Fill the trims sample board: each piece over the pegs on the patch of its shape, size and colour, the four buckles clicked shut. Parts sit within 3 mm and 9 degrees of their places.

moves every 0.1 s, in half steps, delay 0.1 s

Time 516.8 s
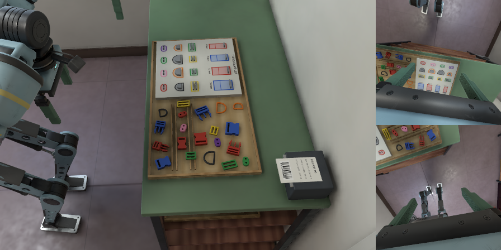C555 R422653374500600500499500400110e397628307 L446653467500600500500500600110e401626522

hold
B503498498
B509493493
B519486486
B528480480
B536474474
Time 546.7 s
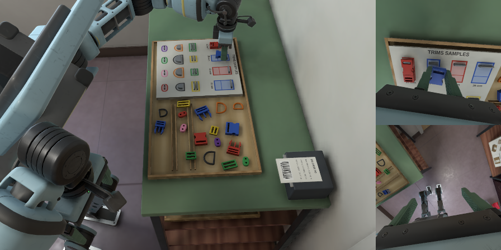C555 R453653306500600500473500404110e412628248 L529717483499600500502500400032e454665497

L508504511501484498500
hold
hold
hold
L503504499494500499500
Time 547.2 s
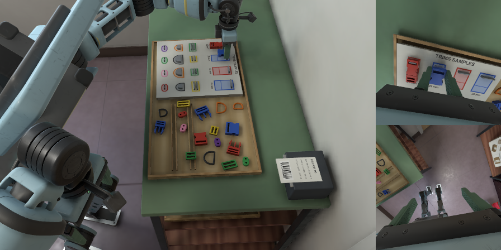C555 R453653306500600500473500404110e412628248 L529717484500600500506500400032e454665497

L504508497489502499500
L501512498
L500514500
L500514500
L500518500
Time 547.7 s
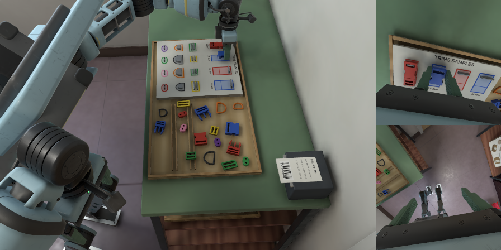C555 R453653306500600500473500404110e412628248 L530719484501600496505496400032e453666497

L500520500
L500520500499500502512
hold
hold
hold
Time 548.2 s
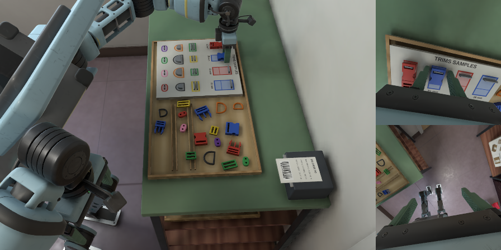C555 R453654306500600500473500404110e412628248 L530721483500600496505496400044e454666497

L498498499
L500490500
L499478497
L488464484500506500500
L475456467501514498500
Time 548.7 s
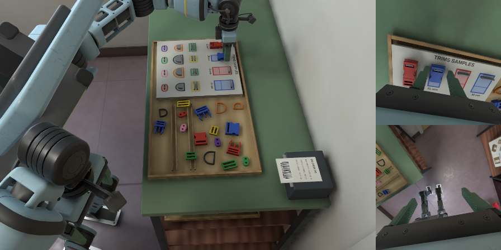C555 R453653306500600500473500404110e412628248 L529717482500600496504496400044e453665498

L453462441501532498500
L437474416501548498500
L428486404503558499500
L424492398503562499500e483496509
L422496399502564501500e492494502
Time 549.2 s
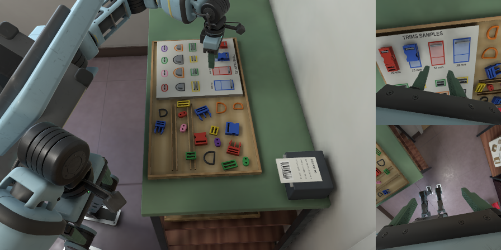C555 R453653306500600500473500404110e412627248 L511710458501600498456498410044e447665502

L422500397500564500500e499494497
L422504397500564500500
L422504397502564501500
L422506397502564501500
L422508397500564500500
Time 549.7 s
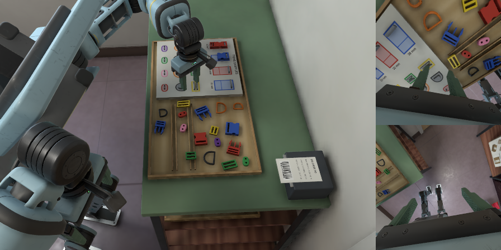C555 R453653306500600500473500404110e412628248 L490711431501600499414500450044e451663499

L424512398500564500500e551482458
L427514402502564501500e558474450
L439514417502562501500
L449516435501560503500
L467514456499548502500
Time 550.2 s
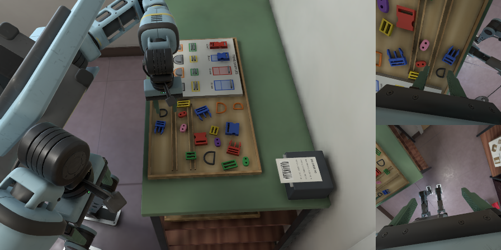C555 R453653306500600500473500404110e412628248 L475714410500600501400500499044e465659487

L481510473499534502500
L492506486500518500500
hold
hold
L499500502
hold
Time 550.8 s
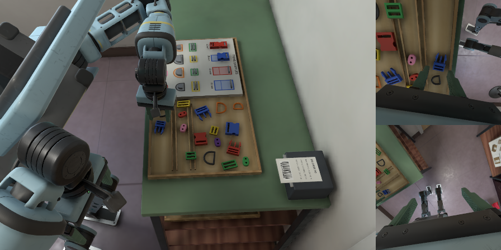C555 R453653306500600500473500404110e412628248 L472716407500600500401500515044e468659483

L500510500
L500520500499500502500
L499526502
L500526500
L498522499
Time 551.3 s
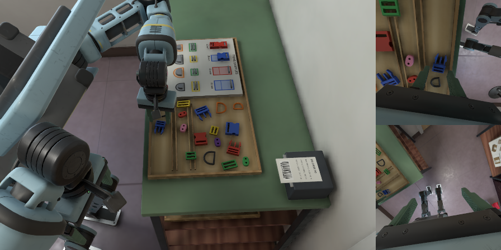C555 R453653306500600500473500404110e412628248 L472720407499600500401499515044e468661484

L500516500
L500510500
L500506500500500500460
L500502500500500500460
L500500500500500500460
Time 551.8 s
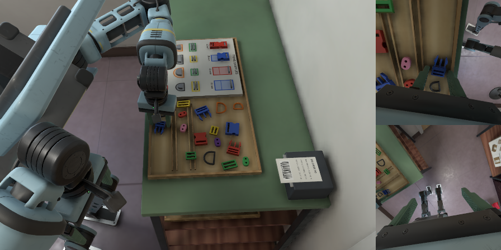C555 R453653306500600500473500404110e412628248 L472723407499600500401499515038e468663483

L500500500500500500468
L500498500
L500488500
L501476503
L507462516500496500500e484480512
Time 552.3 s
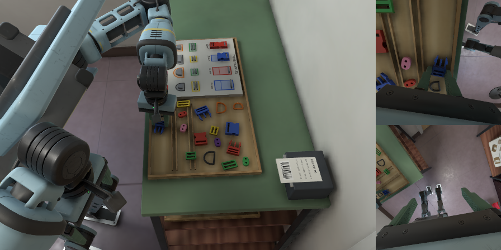C555 R453653306500600500473500404110e412628248 L472721407499600500401499515032e468662484

L518454533500486500500
L530458561500468500500
L541472583500452500500
L547482595502442501500
L549488596502438501500
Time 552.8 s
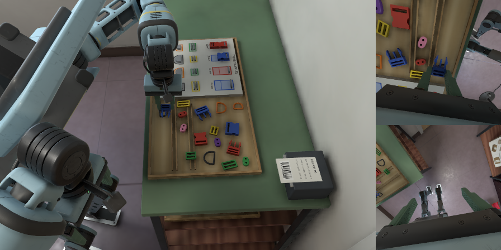C555 R453653306500600500473500404110e412628249 L481712424499600500402499482032e455662496

L549492596503436499500
L549496596503436499500e446512534
L549500596501436498500
L551502597501436498500
L550504599502438501500
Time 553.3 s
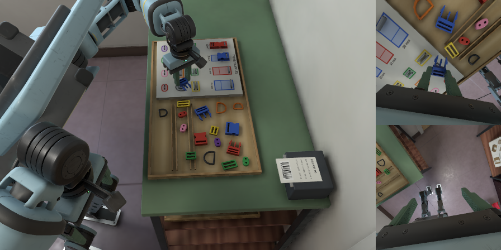C555 R453654306500600500473500404110e412628248 L494711450499600500429499430032e441666505

L549504596502438501500
L549508596501438498500
L548510594501438498500
L543514583503436499500
L537514569503440499500
